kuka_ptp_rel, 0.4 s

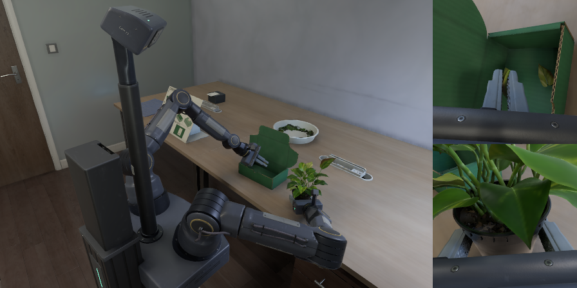R joints 62 79 52 84 27 25 50, 614 -226 37, 67 70 -25, 73 -69 0, 74. L joints 5 59 19 87 -8 -5 83, 659 7 98, 61 -51 -60, -74 -11 -66, 6. Torso joints 482. Base. Camera -381 -673 848, 63 62 -46, 70 -71 0

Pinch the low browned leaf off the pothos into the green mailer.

R: PTP_REL {A1 2.23, A2 7.63, A3 8.27, A4 5.48, A5 1.52, A6 -16.35, A7 -6.23}
R: GRIP(70.0)
L: PTP_REL {A1 -11.85, A2 3.67, A3 -16.44, A4 -11.54, A5 9.92, A6 17.69, A7 10.22}
L: GRIP(0.0)
